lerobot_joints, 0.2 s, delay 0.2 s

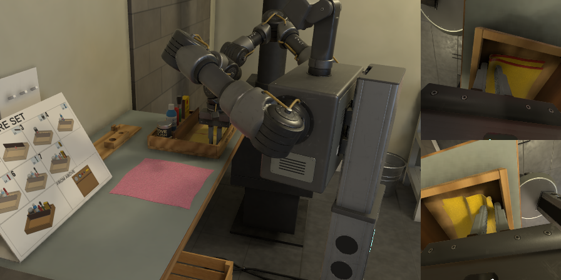R joints 118 37 -124 122 -65 10 68, 454 -274 37, 1 -1 -100, -98 -21 0, 16. L joints 112 -15 -108 96 -65 19 124, 411 -88 34, 0 1 -100, 98 22 0, 16. Torso joints 671. Base. Camera -208 1120 638, 43 -81 -40, -88 -48 3
{"right_j1.pos": 118.4, "right_j2.pos": 37.4, "right_j3.pos": -123.9, "right_j4.pos": 122.5, "right_j5.pos": -65.4, "right_j6.pos": 10.2, "right_j7.pos": 68.3, "right_grip.pos": 14, "left_j1.pos": 111.8, "left_j2.pos": -14.6, "left_j3.pos": -107.8, "left_j4.pos": 96.0, "left_j5.pos": -65.0, "left_j6.pos": 18.6, "left_j7.pos": 123.8, "left_grip.pos": 14, "t1.pos": 671.2, "forward.pos": 0.0, "left.pos": 0.0, "turn_left.pos": 0.0}

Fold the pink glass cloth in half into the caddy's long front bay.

{"right_j1.pos": 119.8, "right_j2.pos": 37.5, "right_j3.pos": -123.4, "right_j4.pos": 122.6, "right_j5.pos": -66.1, "right_j6.pos": 11.7, "right_j7.pos": 68.4, "right_grip.pos": 14, "left_j1.pos": 112.9, "left_j2.pos": -14.3, "left_j3.pos": -106.9, "left_j4.pos": 96.2, "left_j5.pos": -65.5, "left_j6.pos": 19.7, "left_j7.pos": 123.7, "left_grip.pos": 15, "t1.pos": 671.3, "forward.pos": 0.0, "left.pos": 0.0, "turn_left.pos": 0.0}
